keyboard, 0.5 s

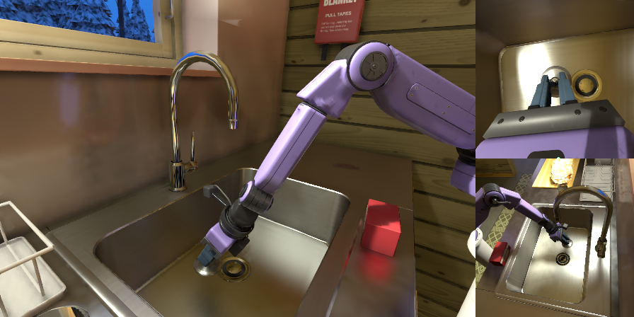R -54 391 438, -44 86 27, 52 0 85, 20. Camera 1215, 1 33 94, 100 -3 0

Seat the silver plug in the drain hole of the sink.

> d5 f10 w3 x6
